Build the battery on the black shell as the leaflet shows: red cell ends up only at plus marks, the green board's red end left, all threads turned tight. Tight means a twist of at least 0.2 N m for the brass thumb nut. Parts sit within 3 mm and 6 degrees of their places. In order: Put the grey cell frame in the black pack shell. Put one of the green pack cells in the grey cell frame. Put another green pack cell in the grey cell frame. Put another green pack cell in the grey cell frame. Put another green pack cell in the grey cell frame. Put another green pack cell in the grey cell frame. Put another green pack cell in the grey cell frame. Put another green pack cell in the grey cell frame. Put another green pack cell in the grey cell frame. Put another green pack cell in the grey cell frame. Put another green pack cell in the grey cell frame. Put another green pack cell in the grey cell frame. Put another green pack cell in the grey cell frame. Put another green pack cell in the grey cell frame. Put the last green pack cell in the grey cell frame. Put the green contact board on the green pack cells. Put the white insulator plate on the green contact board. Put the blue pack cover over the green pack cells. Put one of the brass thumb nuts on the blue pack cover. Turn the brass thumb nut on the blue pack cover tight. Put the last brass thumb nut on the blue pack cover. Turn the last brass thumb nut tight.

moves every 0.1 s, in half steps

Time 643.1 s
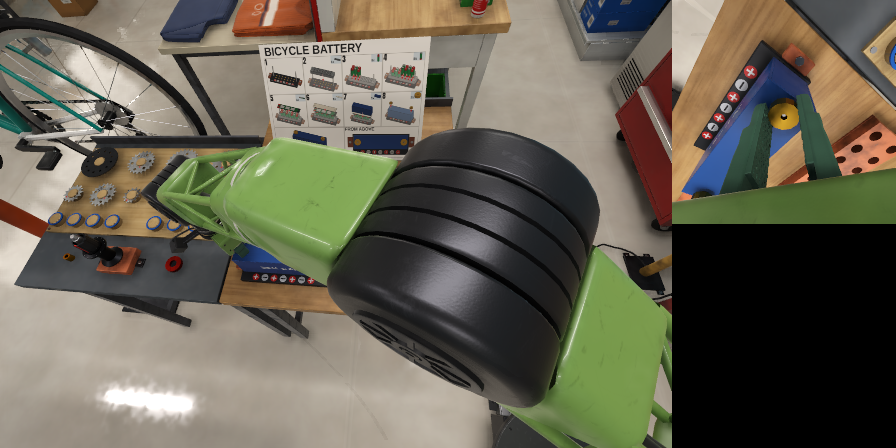C561 R426663321501600500431501573025e513549267

R500500500500570500500
R500500500500572500500
R500500500500572500500
R500500500500570500500
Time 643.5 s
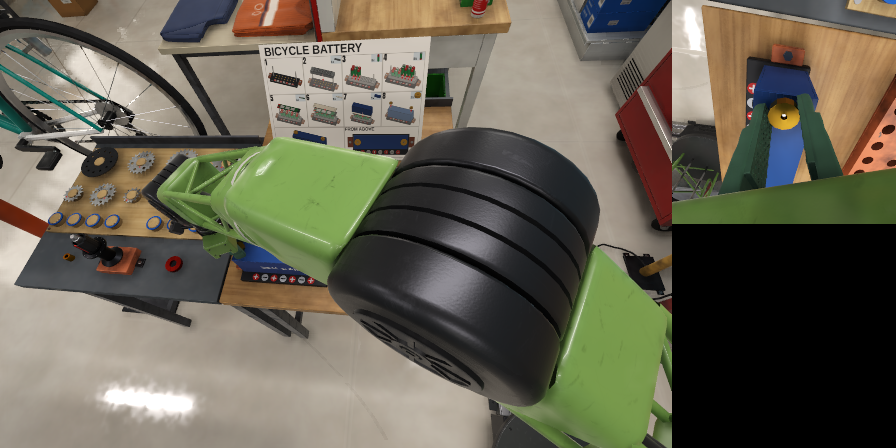C561 R426663321501600499477501597026e513549267

R500500500500556500500
R500500500500530500500
hold
hold
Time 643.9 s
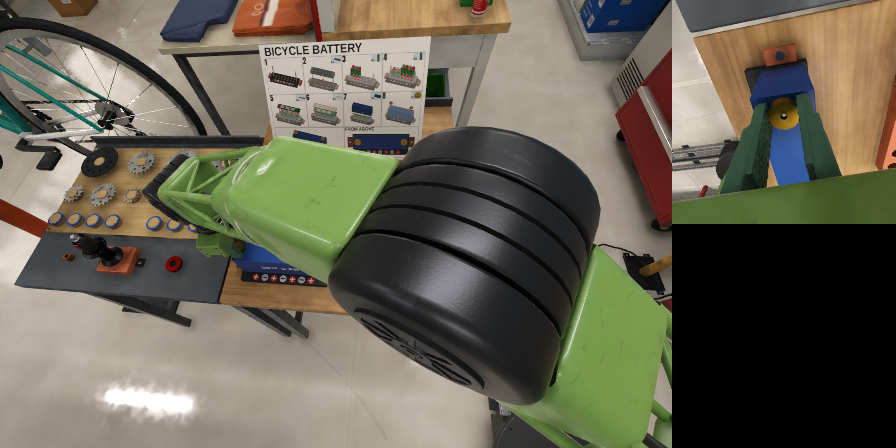C561 R426663321500600499503501600025e513549267

R500500500500500500510
R500500500500500500509
hold
hold
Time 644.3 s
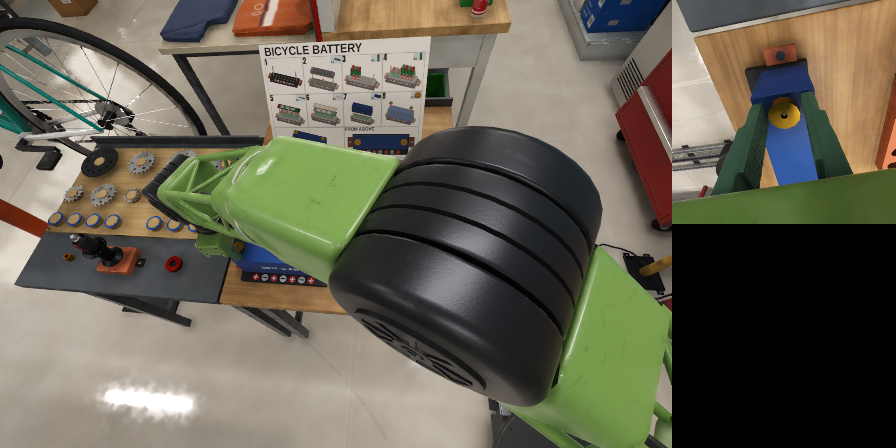C561 R426663321500600499503501600033e514549267

R500502500500498500500
R500502500500470500500
R500502500500438500500
R500502500500422500500
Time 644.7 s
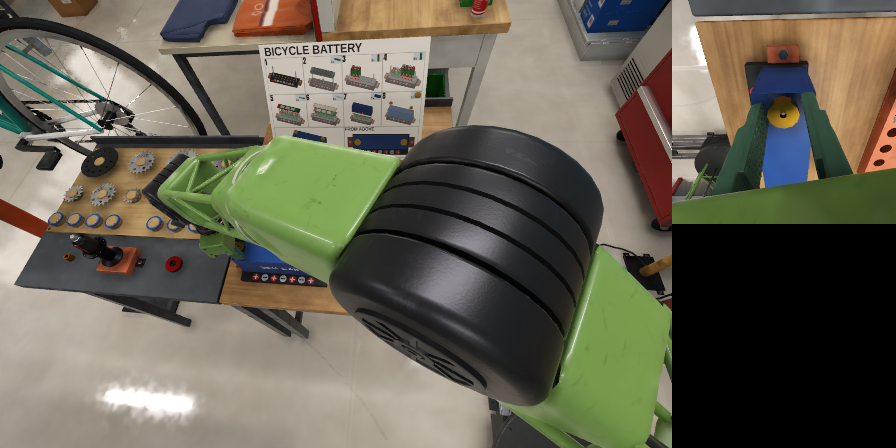C561 R426663322500600500481500598034e514548267

R498502499500420500500
R498502499500420500500
R498502499500418500500
R498502499500418500500
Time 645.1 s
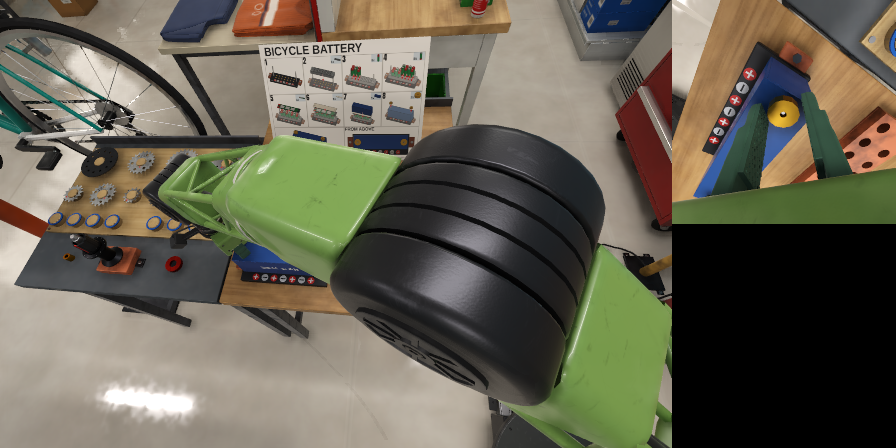C561 R426663322500600500428500570033e514548267

R498502499500420500500
R498502499500420500500
R500502500501420498500
R501502498500438500481
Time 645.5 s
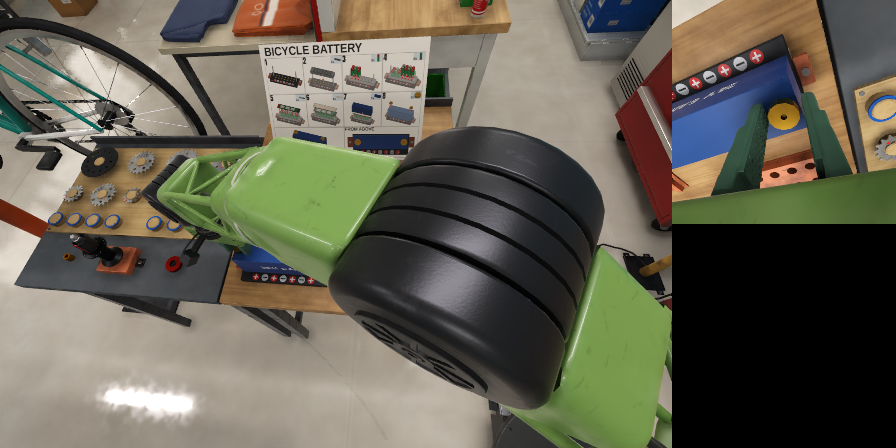C561 R426663321500600500401500517033e513548266

R502502501500470500500
R501500503500492500500
hold
hold
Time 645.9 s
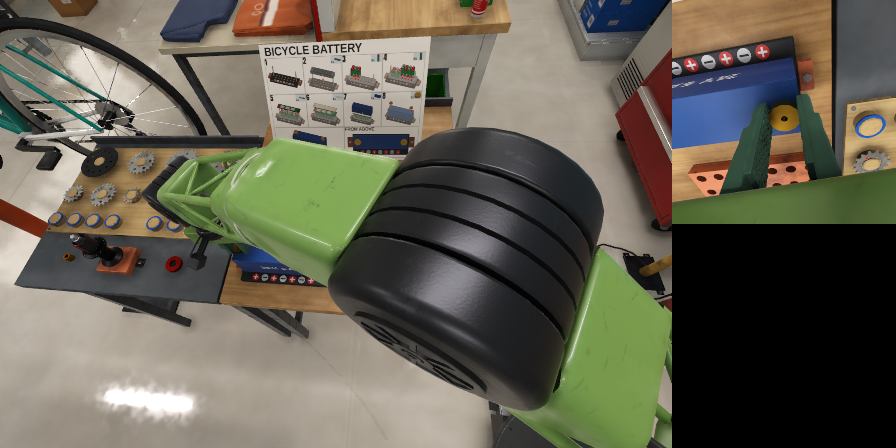C561 R426663321500600500400500503025e513548266

hold
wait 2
R501500503500524500500
R501500503500546500500
R501500503500554500500
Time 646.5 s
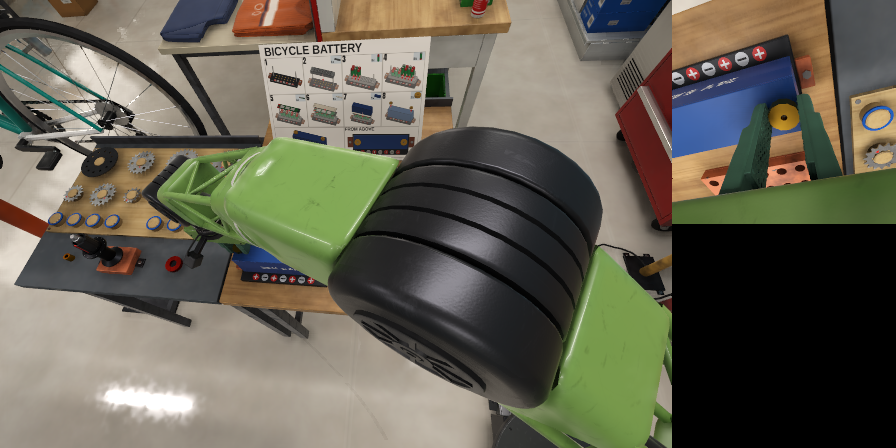C561 R426663321500600500401500513026e513548267

R502500501500554500500
R500500500500554500500
R500500500501554498500
R500500500501554498500
